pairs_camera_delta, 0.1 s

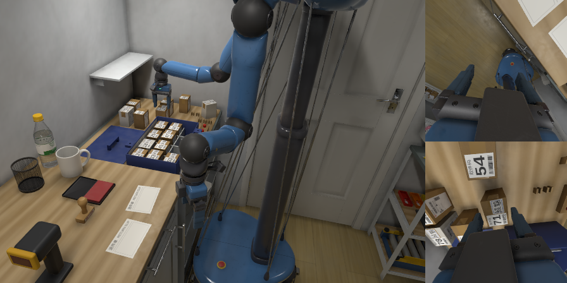R -276 -198 1623, -6 84 54, 99 13 -10, 64. L -60 204 868, -6 84 53, -38 -51 77, 94. Base. Camera 1639, 6 -84 -53

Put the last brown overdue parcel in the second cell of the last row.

R: position x=-1 y=+9 z=+6 rotation rx=+0.0 ry=-0.1 rz=+0.1 | L: position x=+0 y=+0 z=+0 | base forward=+0 left=+0 turn_left=+0.0
